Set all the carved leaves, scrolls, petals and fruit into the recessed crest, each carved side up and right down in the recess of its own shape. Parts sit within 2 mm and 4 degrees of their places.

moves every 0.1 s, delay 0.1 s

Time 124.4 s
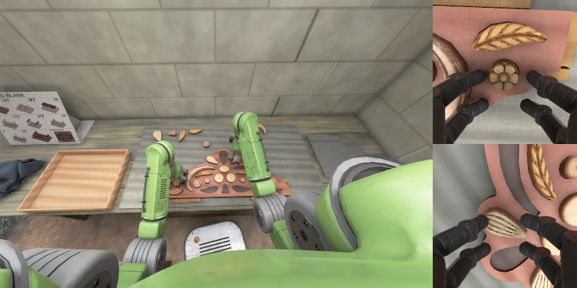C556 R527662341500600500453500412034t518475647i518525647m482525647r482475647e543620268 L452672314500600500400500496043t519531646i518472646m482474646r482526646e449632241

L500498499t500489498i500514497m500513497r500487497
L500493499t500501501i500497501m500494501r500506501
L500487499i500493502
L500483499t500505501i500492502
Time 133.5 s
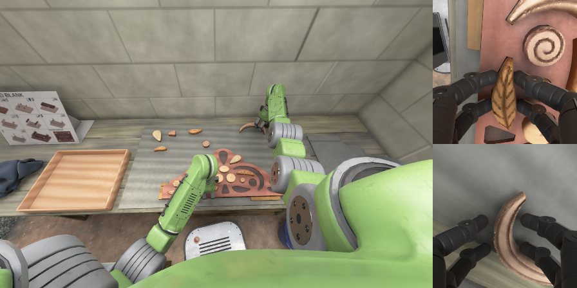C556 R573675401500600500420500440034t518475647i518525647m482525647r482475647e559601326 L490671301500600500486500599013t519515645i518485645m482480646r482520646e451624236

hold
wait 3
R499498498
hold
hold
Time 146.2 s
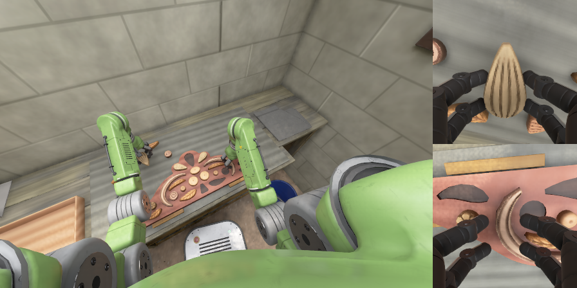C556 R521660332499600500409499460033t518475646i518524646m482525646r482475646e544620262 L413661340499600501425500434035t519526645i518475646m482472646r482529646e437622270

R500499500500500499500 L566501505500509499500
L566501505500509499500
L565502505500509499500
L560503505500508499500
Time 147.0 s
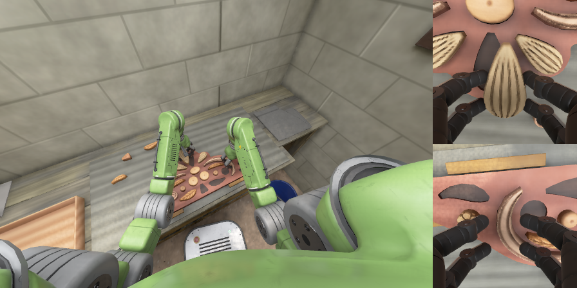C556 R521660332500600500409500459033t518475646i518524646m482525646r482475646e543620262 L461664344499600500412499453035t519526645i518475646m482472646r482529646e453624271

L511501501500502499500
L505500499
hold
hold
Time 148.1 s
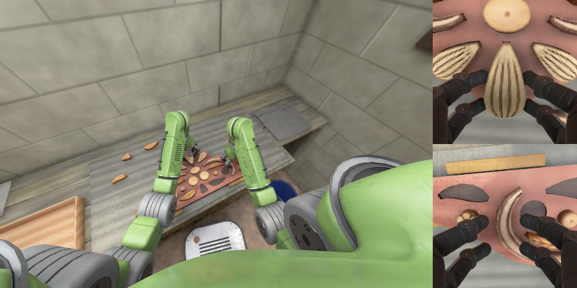C556 R521661332500600500409500460033t518475646i518524646m482525646r482475646e543620262 L463664344500600500411500454035t519526645i518475646m482472646r482529646e454625271

hold
L500500499
L500503500
L500507500
L500509500
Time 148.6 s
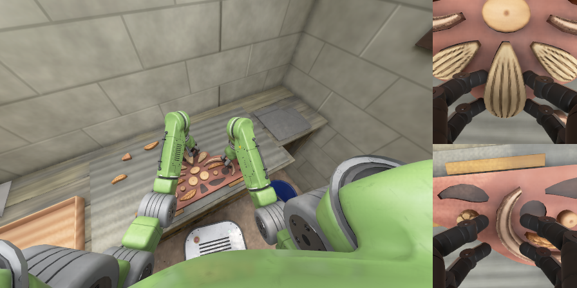C556 R521660332500600500409500460033t518475646i518524646m482525646r482475646e543620262 L463666345500600500411500454035t519526645i518475646m482472646r482529646e454626271

L499508500501499500500
L499508499
L500507499
L500504499
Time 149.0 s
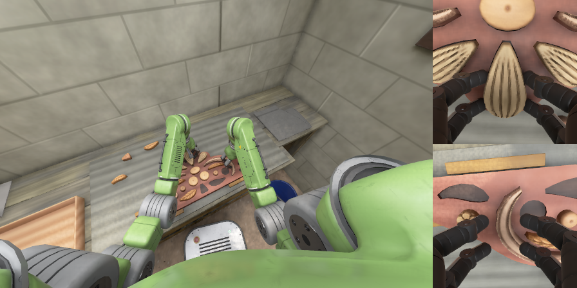C556 R521660332500600500409500459033t518475646i518524646m482525646r482475646e543620262 L463670345500600500412500453035t519526645i518475646m482472646r482529646e454628271

L500503499
hold
hold
L500501499t500495499i500509498m500512497r500487497
Lt500498499i500503499m500504499r500496499
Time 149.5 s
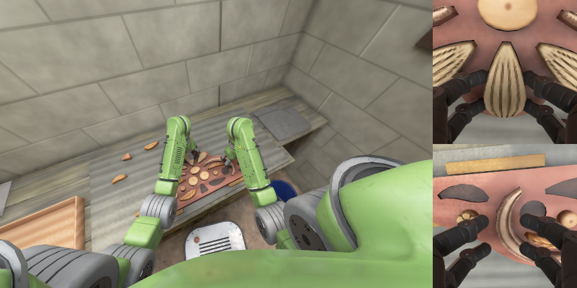C556 R521660332500600500409500460033t518475646i518524646m482525646r482475646e543620262 L463671345500600501412500453035t519526646i518475646m482472646r482529646e454628271

Lt500501500i500499500m500499500r500501500
Lt500501500i500499500m500499500r500501500
Lt500502500i500498500m500498500r500502500
Lt500502500i500498500m500498500r500502500
L500496498t500504500i500496500m500496500r500505500
L500490498i500495500m500495500
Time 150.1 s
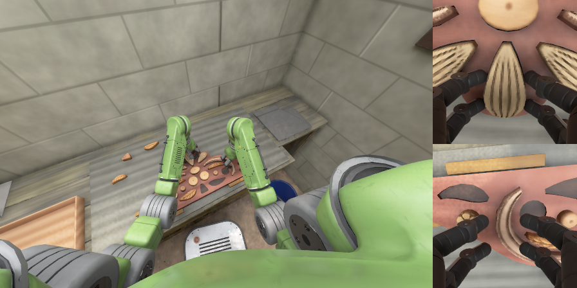C556 R521660332500600500409500459033t518475646i518524646m482525646r482475646e543620262 L463671345500600500412500453041t519529646i518472646m482469646r482531646e454628271

L500485499t500503500i500495500m500497500r500503500
R498500499 L498484499t500502501
R490500501500495500500 L490486499500495500500t500502501i500498501r500500501
R480500503500489500500 L480489500500489500500t500502501
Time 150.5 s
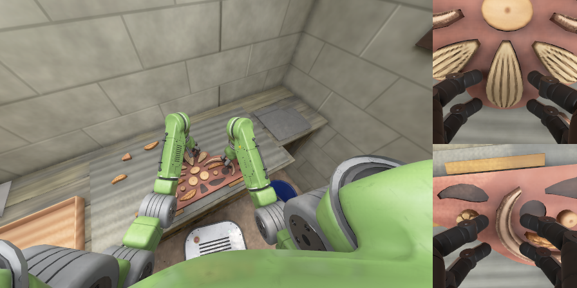C556 R520661332500600500409500459033t518475646i518524646m482525646r482475646e543620263 L462665345500600501412500452049t519533646i518467646m482466646r482534646e453625271

R467500507501483500500 L467493500500482500500
R456500510501477500500 L456496500500475500500m500500501
R446500512500472500500 L446498501500469500500
R440502513500469500500 L440499501500466500500
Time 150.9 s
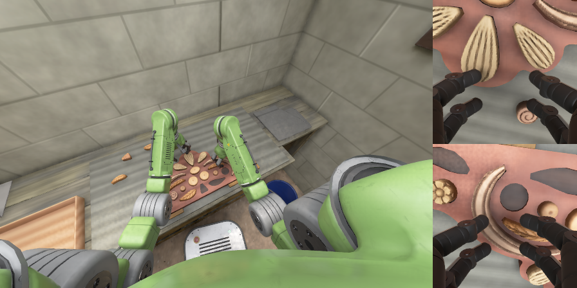C556 R504661336501600500425501434033t518475646i518524646m482525646r482475646e536619272 L446662345500600501432500427051t519534647i518466647m482465646r482534647e447625272

R437502514501467501500 L437499501500465500500
R436502514500466501500 L437499500500465500500
R437502513500466501500e479495517 L438499500500465501500i500499500e476489508
R437503513501467502500e461484526 L439500500500465501500
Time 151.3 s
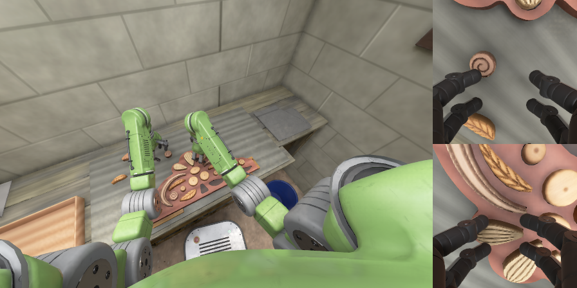C556 R477663342501600499466500406033t518475646i518524646m482525646r482475646e521615285 L419662346501600500479500402051t519534647i518466647m482466647r482534647e437623275

R437503514500467501500 L439500500500464501500
R438503514501467501500 L439502501500465500500
R444502514501470502500 L445503501501469501500
R452502511501474502500 L453504500501473501500
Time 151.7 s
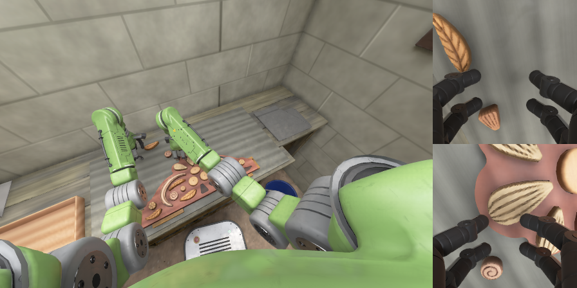C556 R450665348502600499515499401033t518475646i518524646m482525646r482475646e502605296 L392663346501600500532499405052t519534647i518466647m482466647r482534647e424621281

R462501508501479502500 L464503500501478501500
R473501506501485502500 L474502499500484501500
R483500504501490502500 L485501499500490501500
R491499503501494501500 L492500500501494501500
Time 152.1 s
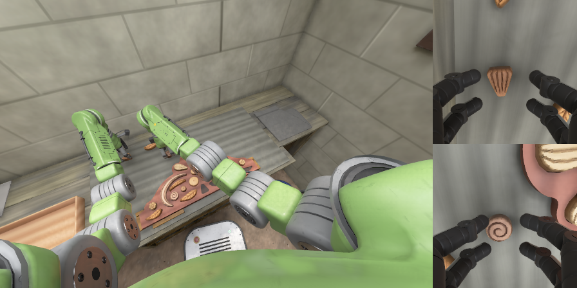C556 R434666352501600499543499409033t518475646i518524646m482525646r482475646e492596302 L377665346501600500559499419052t519534647i518466647m482466647r482534647e418618283

R497499501501497501500 L497499500501497501500
hold
hold
hold
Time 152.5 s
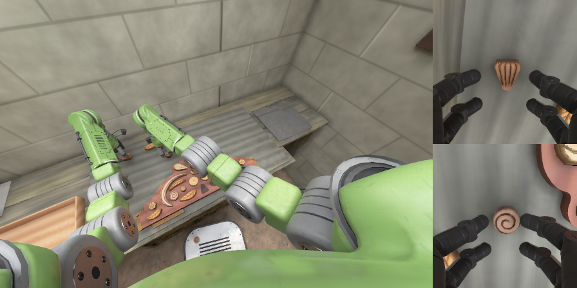C556 R432666353500600500546500411033t518475646i518524646m482525646r482475646e491595302 L375666347500600500562500422052t519534647i518466647m482466647r482534647e417618283

hold
hold
R503499499 L503499498
hold
R503499499 L502498499
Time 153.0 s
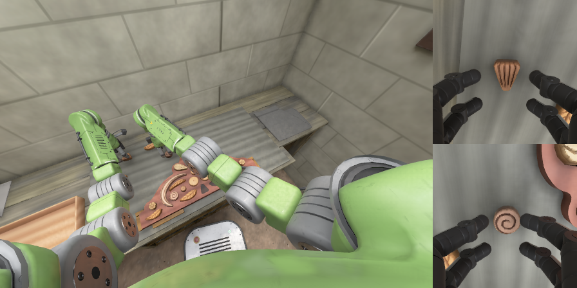C556 R432666353500600500546500411033t518475646i518524646m482525646r482475646e491595302 L375666346500600500562501422052t519534647i518466647m482466647r482534647e418619283

hold
hold
R503504498500497500500 L502505498t500497500i500503500m500503500r500497500
R503510497500494500500 L502511498i500504499m500504499r500496499
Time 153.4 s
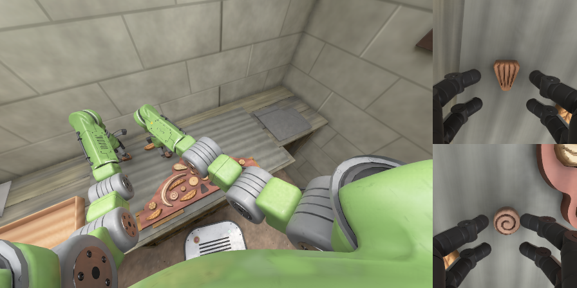C556 R433667353500600500548500412033t518475646i518524646m482525646r482475646e491596302 L375667346500600500562500422051t519533647i518466647m482466647r482534647e418619283

R503513497500495500500 L502513498t500493499i500510498m500510498r500490498
R503511498500496500500 L502512499t500499500i500501500m500502500r500498500
R502510499 L501511499i500500501
R502509498 L501509499500500500500
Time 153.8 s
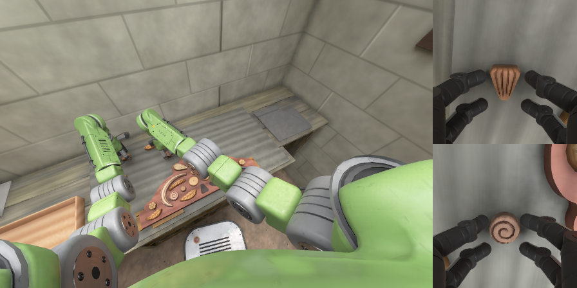C556 R433672352500600500553500415033t518475646i518524646m482525646r482475646e491597302 L375673346500600500562500422043t519530647i518470646m482471646r482529646e418621282

R501506499 L501507498
R501503499 L501503499
R502501499 L501501499
hold
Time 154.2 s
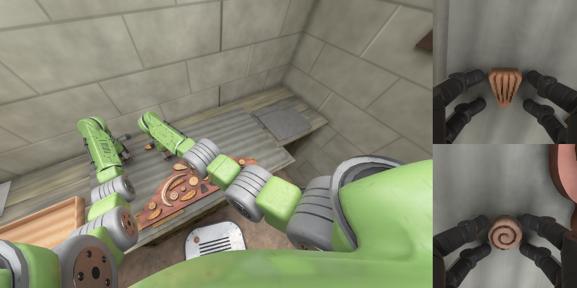C556 R433675352500600500553500415033t518475646i518524646m482525646r482475646e491598302 L375675346500600500562500422045t519531647i518470647m482470647r482530647e418621282

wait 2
Rt500501500i500498500m500499500r500502500 L501499499t500497500i500503500m500503500r500497500
Rt500507500i500493500m500493500r500508500 L501500499t500495500i500505500m500505500r500495500
Rt500500501i500499500m500499500r500501500 Lt500495500i500505500m500505500r500495500
Rt500504499i500493498m500493498r500507498 Lt500495500i500505500m500505500r500495500
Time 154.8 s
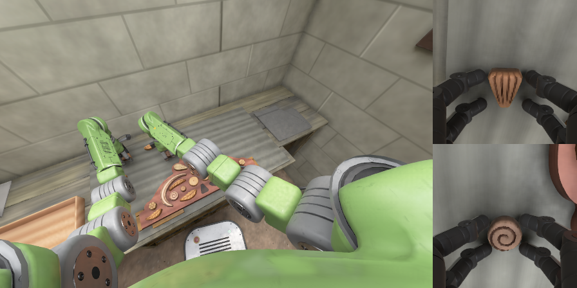C556 R433675352500600500553500415026t518479646i518521646m482522646r482479646e491598302 L375676346500600500562500422038t519527647i518473647m482473647r482527647e418621282

Rt500502500i500497500m500498500r500503500 Lt500495500i500505500m500505500r500495500
Rt500504500i500497501m500497501r500504501 Lt499500500i500501500m500505500r500495500
Rt500503501i500503501m500503501r500498501 Lm500505500r500495500
Rt500502499i500496498m500496498r500504498 Li500500499m500505500r500495500
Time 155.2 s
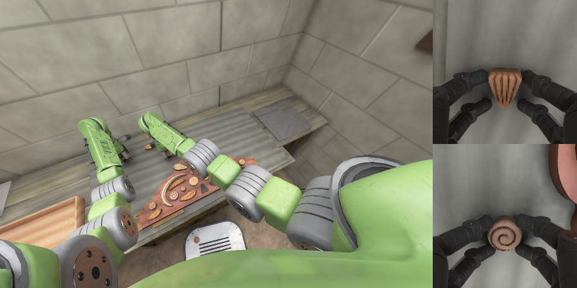C556 R433675352500600500553500415023t518481646i518519647m482520646r482481647e491598302 L375675346500600500562500422035t518526647i518474647m482479647r482521647e418621282

Rt500506497i500488495m500489496r500511495 Lm500505500r500495500
Rr500511496 Lm500505500r500495500
Ri500490497r500509497 Lt501499500m500505500r500495500
Rr500509497 Lm500505500r500495500
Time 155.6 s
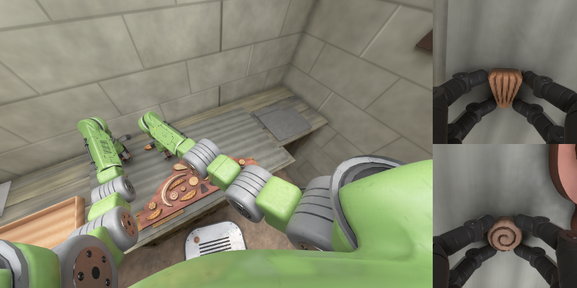C556 R433675352500600500553500415019t519482645i518517645m482517645r482482645e491598302 L375676346500600500562500422036t518526647i518474646m482484647r482516647e418621282

Rr500510497 Lm500505500r500495500
Rt500505498i500491497 Lm500501500r500498500
Ri500490497m500491497 Lt500495499i500506499m500506498r500495498
R502498499t500506498r500511497 L502498499t500491497i500511497m500511495r500489495
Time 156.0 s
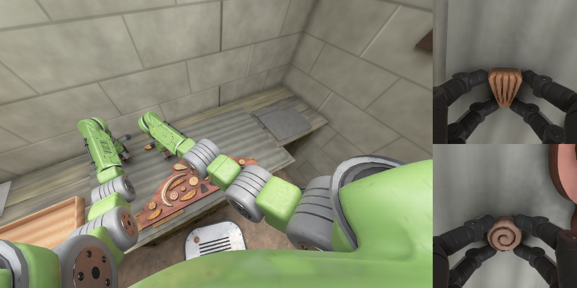C556 R433675352500600500553500415019t519482645i518517645m482517645r482482646e491598302 L375675346500600500562500422036t519526647i518474646m482486647r482513647e418621282

R502492499m500490497 L502492499t500488497i500516496m500516493r500485493
R502485498i500490496r500512496 L501484499t500489496i500515495
R502480498i500489496 L501478499i500515495m500515493
R503477498t499506498m500490496 L503475498i500515495m500515493r500485493
